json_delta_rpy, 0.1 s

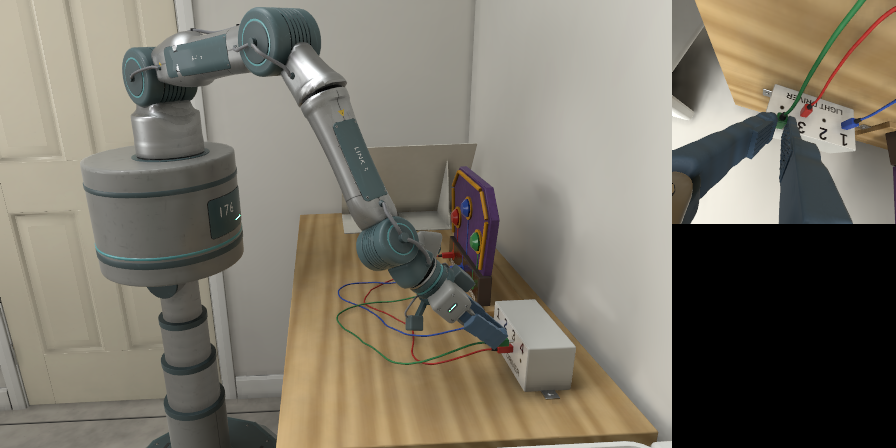R 767 -219 98, 69 24 -68, -34 94 -1, 10. Base. Camera 746 -1020 562, -28 90 -32, 96 29 -3

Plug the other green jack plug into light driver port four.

{"arm": {"grip": 0.00}}
